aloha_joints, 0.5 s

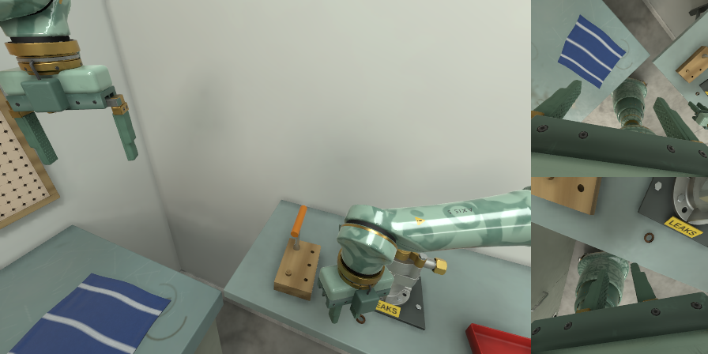R joints 99 46 -110 121 -124 87 45, 391 -187 942, 0 0 -100, 10 -99 0, 34. L joints 133 33 -110 77 161 -122 83, 516 221 1239, 0 0 -100, 0 -100 0, 110. Torso joints 356. Base. Camera 149 -10 1413, 84 -9 -54, -11 -99 0
[2.315, 0.574, -1.914, 1.348, 2.812, -2.127, 1.453, 1.00, 1.722, 0.801, -1.923, 2.114, -2.163, 1.527, 0.778, 0.31, 0.356, 0.000, 0.000, 0.000]

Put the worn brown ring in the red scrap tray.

[2.315, 0.574, -1.914, 1.348, 2.812, -2.127, 1.453, 1.00, 1.816, 0.838, -2.080, 2.119, -2.096, 1.386, -0.284, 0.31, 0.356, 0.000, 0.000, 0.000]
